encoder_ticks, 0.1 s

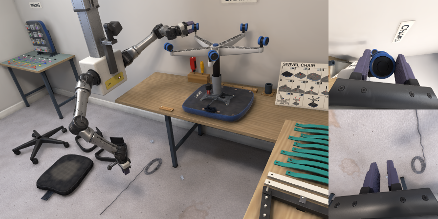R joints 56 56 -105 78 76 -45 -39, 436 -435 395, -1 0 -100, -94 33 1, 18. L joints 131 53 -113 102 18 -93 161, 595 430 1167, 66 74 12, 9 -24 97, 49. Torso joints 87. Base. Camera 1485 -1271 1640, -51 68 -52, 84 53 -14
2684,2680,854,2939,2909,1536,1601,18,3541,2648,763,3213,2255,988,3879,49,87,0,0,2048

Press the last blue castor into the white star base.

2682,2679,854,2936,2910,1537,1599,18,3523,2655,781,3217,2242,984,3873,39,88,0,0,2048
